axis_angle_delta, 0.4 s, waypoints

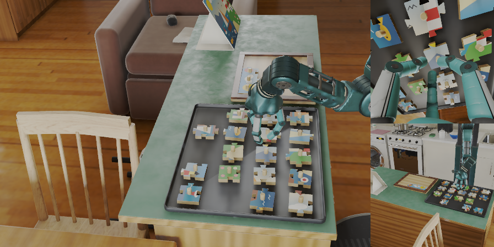R 465 14 69, 2 -1 -100, -52 86 -1, 22, tips 0 -19 153, 17 10 153, -17 10 152. Base. Camera 618 1096 879, 5 -82 -57, -100 0 -7

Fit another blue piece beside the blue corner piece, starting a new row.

position: -1.1 1.3 -1.3; rotation: 0.09 0.30 0.95 2.4; gripper: 2.3; index: 0.0 0.0 0.0; middle: 0.0 0.0 0.0
base: 0.0 0.0 0.0
